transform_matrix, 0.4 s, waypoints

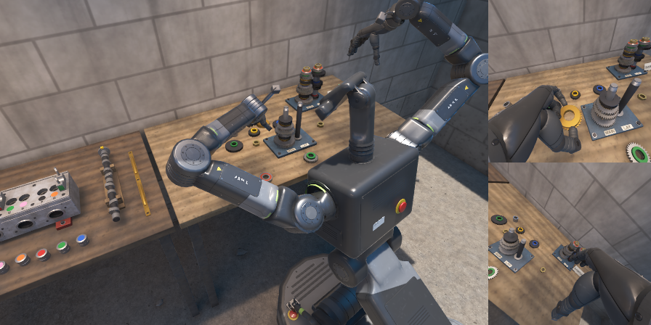R 369 -344 381, 0 0 -100, 100 0 0, 96, tips 15 -12 123, 21 106 124, 4 106 125, -13 107 122, -28 104 102. L 485 30 186, -4 -50 -87, -100 7 0, 29, tips 16 -17 107, 16 -78 108, 6 -45 62, -10 -42 56, -22 -42 51. Base. Camera -253 606 842, 62 -40 -67, -58 -81 -5
right matrix: 0.002 1.000 -0.003 0.369 1.000 -0.002 0.001 -0.344 0.001 -0.003 -1.000 0.381; gripper: 0.096; thumb: 0.015 -0.012 0.123; index: 0.021 0.106 0.124; middle: 0.004 0.106 0.125; ring: -0.013 0.107 0.122; little: -0.028 0.104 0.102
left matrix: -0.061 -0.997 -0.040 0.485 -0.865 0.073 -0.496 0.030 0.497 0.005 -0.867 0.186; gripper: 0.029; thumb: 0.016 -0.017 0.107; index: 0.016 -0.078 0.108; middle: 0.006 -0.045 0.062; ring: -0.010 -0.042 0.056; little: -0.022 -0.042 0.051
base: 0.000 0.000 0.000

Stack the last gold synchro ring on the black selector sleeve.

right matrix: 0.002 1.000 -0.002 0.369 1.000 -0.002 0.002 -0.345 0.002 -0.002 -1.000 0.381
left matrix: -0.057 -0.998 -0.033 0.508 -0.865 0.067 -0.497 -0.059 0.498 0.000 -0.867 0.228; gripper: 0.014; thumb: 0.016 -0.024 0.106; index: 0.017 -0.071 0.106; ring: -0.011 -0.043 0.056; little: -0.021 -0.042 0.051
